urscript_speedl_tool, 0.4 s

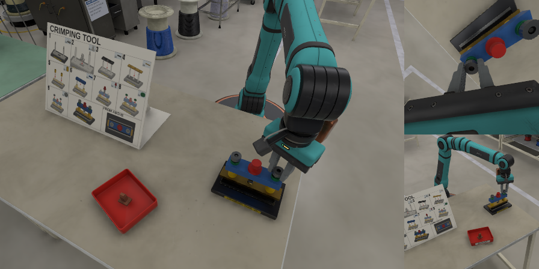R 190 440 302, 1 100 0, -66 1 75, 23. Base. Camera 564, 2 73 69, 100 -3 0

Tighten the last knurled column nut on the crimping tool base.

speedl(in_tool([0.001, -0.001, 0.002, 0.00, 0.01, 2.08]), a=5)
rq_move(255)
set_base([0.000, 0.000, 0.000])
